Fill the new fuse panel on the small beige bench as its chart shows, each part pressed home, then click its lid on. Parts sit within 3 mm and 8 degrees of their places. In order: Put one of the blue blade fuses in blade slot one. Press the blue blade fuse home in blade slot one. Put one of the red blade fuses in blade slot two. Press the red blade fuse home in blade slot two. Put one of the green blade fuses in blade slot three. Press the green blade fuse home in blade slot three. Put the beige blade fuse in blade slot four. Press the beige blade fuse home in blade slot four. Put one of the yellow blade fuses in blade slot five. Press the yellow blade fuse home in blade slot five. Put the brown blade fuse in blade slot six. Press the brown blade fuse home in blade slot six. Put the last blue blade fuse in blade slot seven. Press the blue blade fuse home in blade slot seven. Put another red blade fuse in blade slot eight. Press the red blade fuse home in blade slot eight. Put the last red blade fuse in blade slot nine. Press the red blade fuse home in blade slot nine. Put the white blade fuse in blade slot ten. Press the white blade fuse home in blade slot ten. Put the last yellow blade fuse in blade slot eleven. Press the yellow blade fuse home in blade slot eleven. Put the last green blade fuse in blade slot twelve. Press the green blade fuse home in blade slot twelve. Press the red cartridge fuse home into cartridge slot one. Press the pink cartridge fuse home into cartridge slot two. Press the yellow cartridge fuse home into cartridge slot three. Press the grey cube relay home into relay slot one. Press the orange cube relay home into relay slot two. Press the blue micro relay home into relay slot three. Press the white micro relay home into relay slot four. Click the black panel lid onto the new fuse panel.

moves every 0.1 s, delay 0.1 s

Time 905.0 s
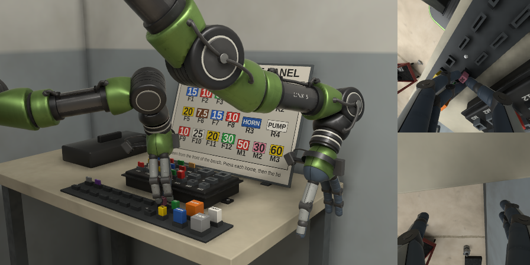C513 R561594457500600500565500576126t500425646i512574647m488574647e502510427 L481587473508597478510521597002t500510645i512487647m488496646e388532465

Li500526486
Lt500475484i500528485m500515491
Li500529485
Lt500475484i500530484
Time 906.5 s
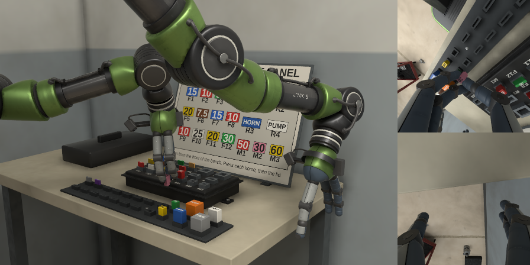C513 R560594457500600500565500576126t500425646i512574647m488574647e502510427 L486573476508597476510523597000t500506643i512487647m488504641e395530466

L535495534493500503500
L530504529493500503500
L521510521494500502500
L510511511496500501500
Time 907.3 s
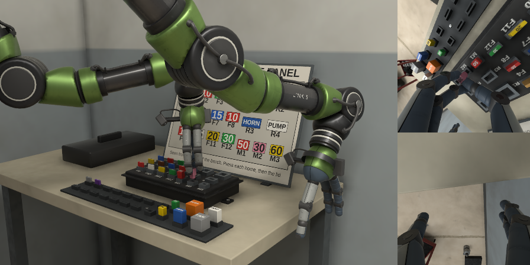C513 R560594457500600500565500576126t500425646i512574647m488574647e502510427 L497576487504594466509533594000t500506643i512487647m488504641e409523473

hold
hold
hold
L498500501499500500500
L497502502498500501500t500470479i500537477
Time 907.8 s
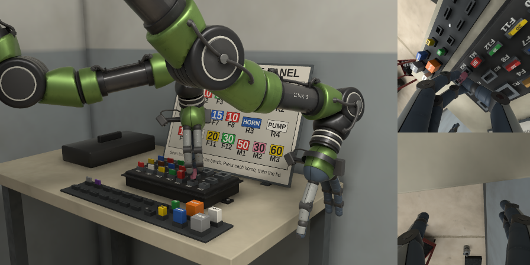C513 R561594457500600500565500576126t500425646i512574647m488574647e502510427 L497576487504594466509533594000t500506643i512487647m488504641e409523473

L498503502
L498504501
L498504500
L498504500
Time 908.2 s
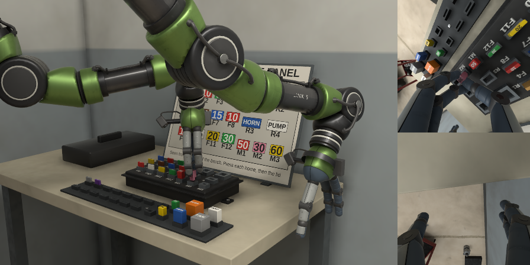C513 R561594457500600500565500576126t500425646i512574647m488574647e502510427 L497577488503594465509535593000t500506643i512487647m488504641e409523474

L498504499
L498505499
L498506499
L498507499
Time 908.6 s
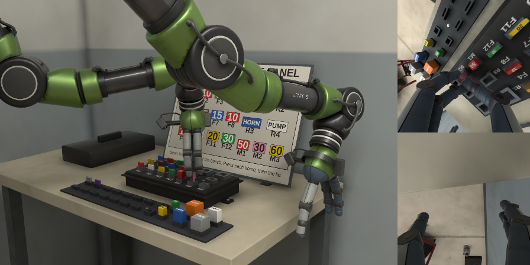C513 R560594457500600500565500576126t500425646i512574647m488574647e502510427 L497578488503594465509535593000t500505642i512487647m488504641e409523474

L497507499
L497507499
L497508499t500471481i500538476
hold
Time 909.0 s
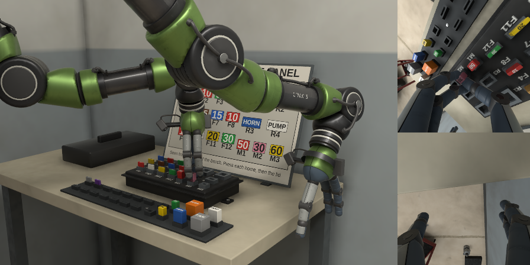C513 R560594457500600500565500576126t500425646i512574647m488574647e502510427 L497579488503594465509535593000t500505642i512486647m488504641e409523474

L497507499
L497508499
L497509498
hold
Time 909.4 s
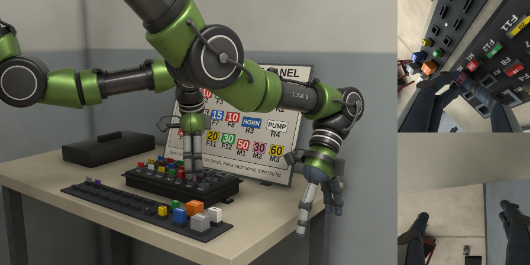C513 R560594457500600500565500576126t500425646i512574647m488574647e502510427 L497579488503594465509535593000t500504642i512486647m488504641e409523474

L496509498t500469476i500534481
hold
hold
Lt500471479i500536480
hold
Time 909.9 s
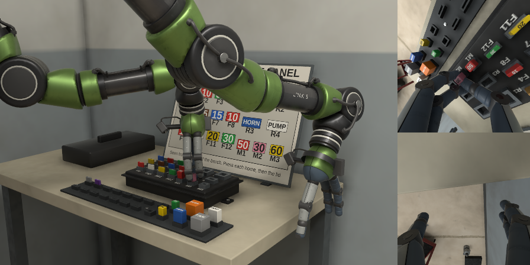C513 R561594457500600500565500576126t500425646i512574647m488574647e502510427 L497580488503594465509535593000t500503640i512484647m488505641e409523474

hold
L497505497
L497503497
L498501498
L498499498
L498497498
L498496498
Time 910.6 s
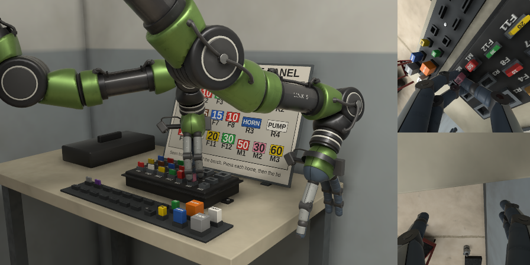C513 R561594457500600500565500576126t500425646i512574647m488574647e502510427 L497580488503594465509535593000t500503641i512485647m488506640e409523474

hold
hold
hold
Lt500484491i500520492m500508495
Lt500499500i500501500m500501500
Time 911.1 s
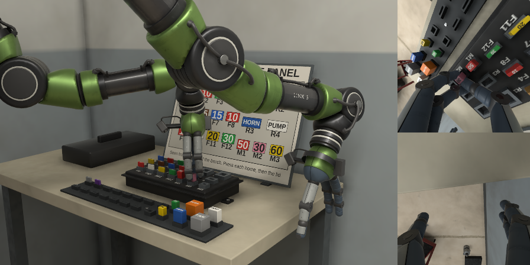C513 R561594457500600500565500576126t500425646i512574647m488574647e502510427 L497580488503594465509534593000t500504641i512485647m488506640e409523473

Lt500501500i500499500m500499500
Lt500502500i500497500m500498500
Lt500503499i500496499m500497499
Lt500506501i500495499m500488502
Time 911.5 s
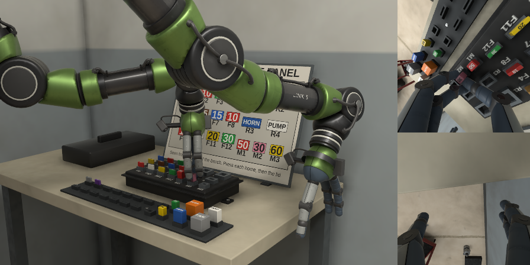C513 R561594457500600500565500576126t500425646i512574647m488574647e502510427 L497579488503594465509535593000t500507642i512482648m488504641e409523473

Lt500509502m500483504
Lt500510504i500500499m500481506
Lt500508503i500503500m500486504
Li500503500
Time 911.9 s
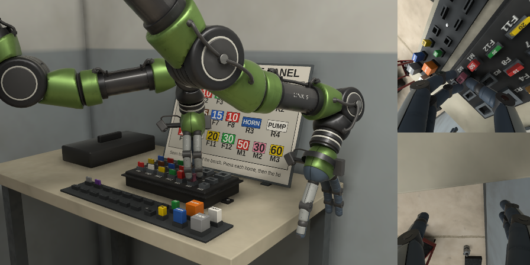C513 R561594457500600500565500576126t500425646i512574647m488574647e502510427 L497579488503594465509535593015t500515644i512479647m488488645e409523473

L499492500m500496501
L499479500
L496471495501500500500
L492473488502500499500t500501500
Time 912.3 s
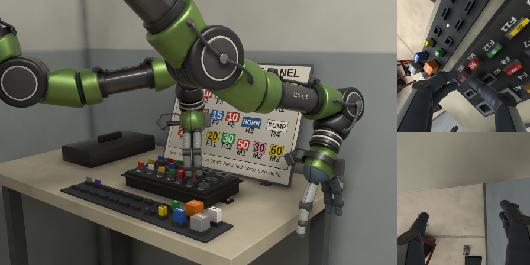C513 R561594457500600500565500576126t500425646i512574647m488574647e502510427 L497575488503594465509535593019t500518645i512482647m488483646e409523473

L485482475503500499500t500498500i500502500m500501500
L477490461504500498500t500492497i500507498m500506498
L472496450505500498500t500497499i500503499m500502499
L468500444505500498500t500490496i500508497m500508497
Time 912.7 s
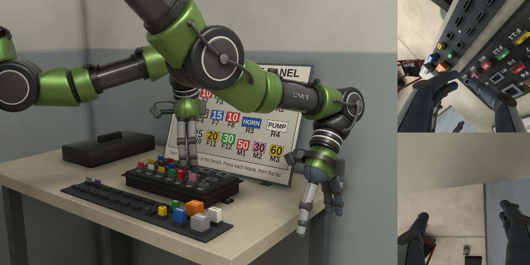C513 R561594457500600500565500576126t500425646i512574647m488574647e502510427 L492570479505595469509531595013t500515644i512485646m488485646e402527468

L470507447505500498500t500504502i500498501m500498501
L474517455504500498500t500504502
L481526468504500498500m500496502
L489530481504500498500
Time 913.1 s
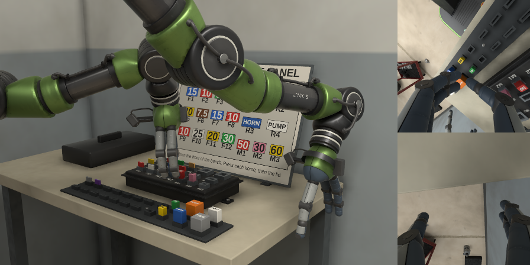C513 R560594457500600500565500576126t500425646i512574647m488574647e502510427 L484572464507596474510525596011t500514644i512486646m488486645e394530463

L494528492
L497520497
L498512499
hold
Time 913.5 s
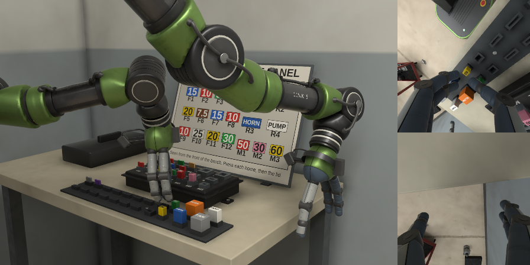C513 R561594457500600500565500576126t500425646i512574647m488574647e502510427 L482582459508597477510522597016t500517645i512484647m488484646e390532462

L499501500
hold
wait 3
L499502500
L499506500
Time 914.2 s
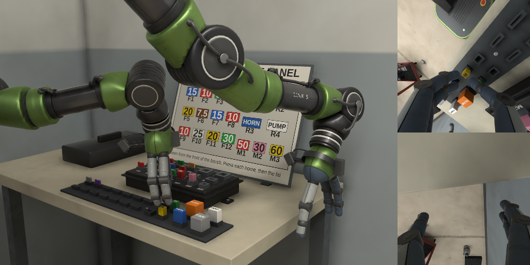C513 R561594457500600500565500576126t500425646i512574647m488574647e502510427 L482582459508597477510522597016t500517645i512484647m488484646e390532462

L499509500
L499510500
L499508500
L499506500
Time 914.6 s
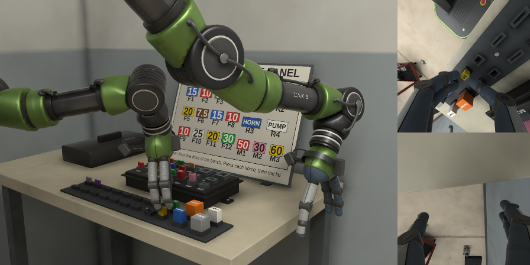C513 R561594457500600500565500576126t500425646i512574647m488574647e502510427 L482585459508597477510522597016t500517645i512484647m488484646e390532462

hold
hold
hold
Lt500496500i500504500m500503500
Lt500495500i500505500m500504500
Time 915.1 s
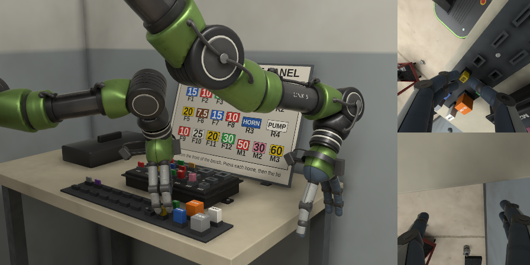C513 R561594457500600500565500576126t500425646i512574647m488574647e502510427 L482587459508597477510522597016t500517645i512484647m488484646e390532462

Lt500495500m500504500
Lt500495500i500505500m500504500
Lt500499500i500501500m500504500
Lm500504501
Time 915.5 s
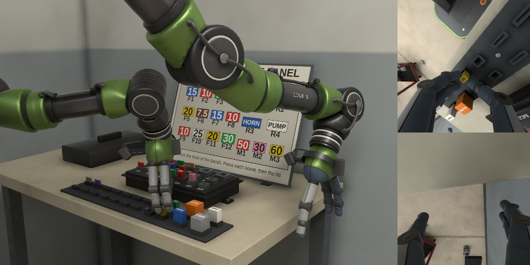C513 R561594457500600500565500576126t500425646i512574647m488574647e502510427 L482587459508597477510522597007t500512646i512488647m488489646e390532462

Lt500501499i500500499m500505500
Lm500505500
Lt500491496i500507497m500506497
Lt500476488i500519492m500516492
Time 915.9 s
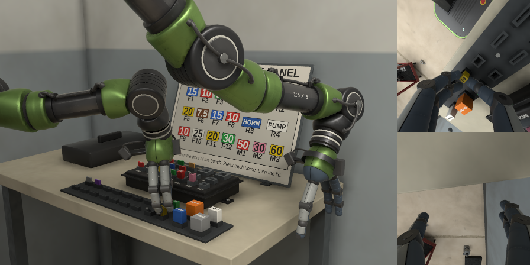C513 R561594457500600500565500576126t500425646i512574647m488574647e502510427 L482587459508597477510522597006t500513645i512487647m488493647e390532462

Lt500465477i500530484m500525484
Lt500465475i500534480m500524484
Lt500469477i500536478
Lt500470478m500518487
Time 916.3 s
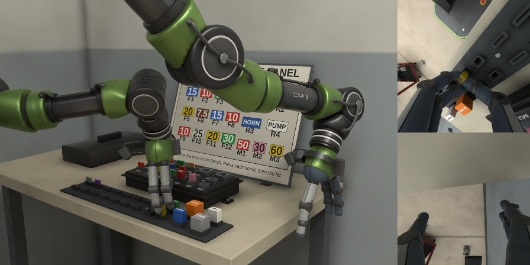C513 R561594457500600500565500576126t500425646i512574647m488574647e502510427 L482587459508597477510522597000t500506642i512487647m488504641e390532462

hold
Lt500470479m500517488
Li500537478
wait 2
L499489500
L500477501
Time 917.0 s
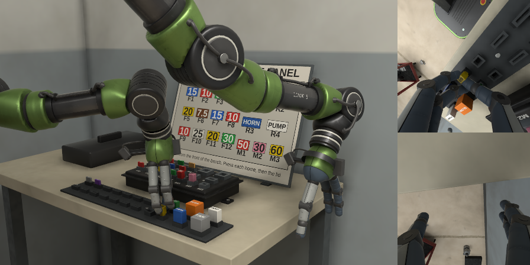C513 R561594457500600500565500576126t500425646i512574647m488574647e502510427 L482586459508597477510522597000t500506642i512487647m488504641e390532462

L504463505
L509457511
L521464523498500501500
L532477535496500502500
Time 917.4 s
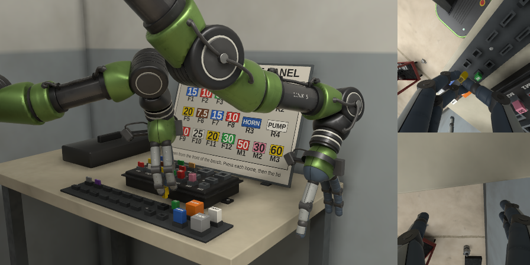C513 R560594457500600500565500576126t500425646i512574647m488574647e502510427 L485574462508597477510522597000t500506642i512487647m488504641e394530463

L541489544494500503500t500471480i500537477
L544496548493500502500
L539503542493500502500
L529509533494500502500
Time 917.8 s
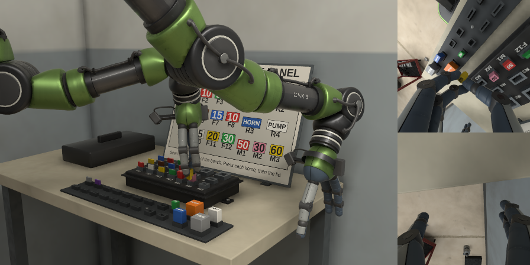C513 R561594457500600500565500576126t500425646i512574647m488574647e502510427 L500572477505595469509530595000t500506642i512487647m488504641e409523469

L516511519496500501500
L507509509
L501506503i500538476
hold
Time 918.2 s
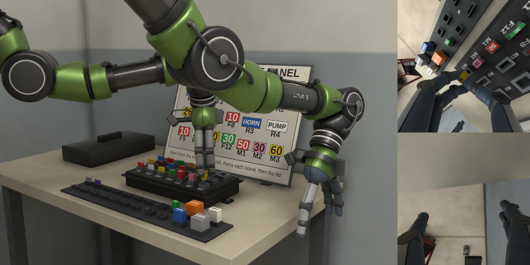C513 R561594457500600500565500576126t500425646i512574647m488574647e502510427 L504575482504594466509534594000t500506642i512487647m488504641e414520472

hold
hold
hold
L498500500499500499500
L498501500t500472481i500538475
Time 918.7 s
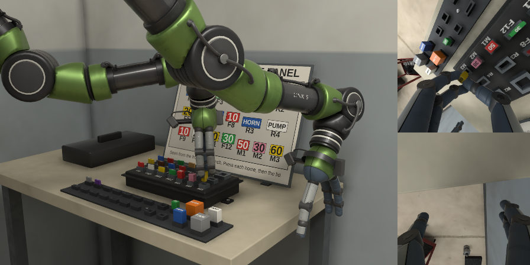C513 R561594457500600500565500576126t500425646i512574647m488574647e502510427 L504576482504594466509534594000t500506642i512487647m488504641e414520472

L498503501499500499500
L498504501
L498504500
L498504500
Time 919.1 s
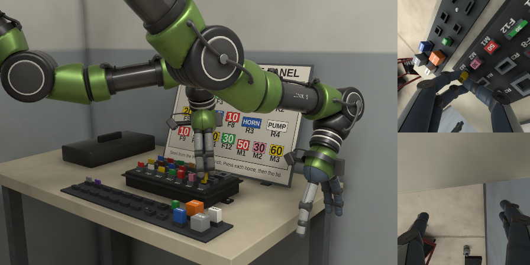C513 R561594457500600500565500576126t500425646i512574647m488574647e502510427 L504577482505594465509534593000t500506642i512487647m488504641e414520472

L498504499
L498505499
L497506499
L497507499
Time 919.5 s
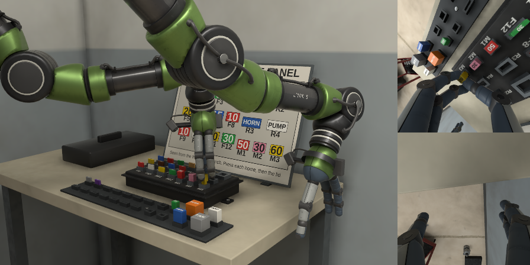C513 R560594457500600500565500576126t500425646i512574647m488574647e502510427 L504578482505594465509534593000t500506642i512487646m488504641e414520472

L497508499t500472482i500539474
L497508499
L497508499
L497507498t500473484
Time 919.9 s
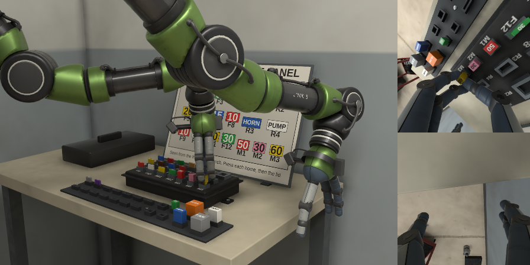C513 R561594457500600500565500576126t500425646i512574647m488574647e502510427 L504579483505594465509534593000t500505642i512487646m488504641e414520472

L497508498
L497506498
L497507498
L497508498
